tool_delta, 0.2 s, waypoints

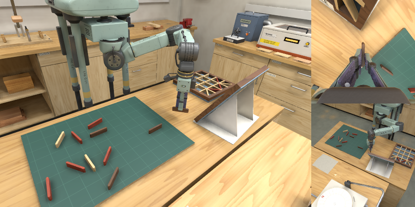R 133 463 695, 0 100 0, -19 0 -98, 7. Base. Camera 548, 2 55 84, 100 -4 0

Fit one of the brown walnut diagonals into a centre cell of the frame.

R525453500501499505493 B500500500
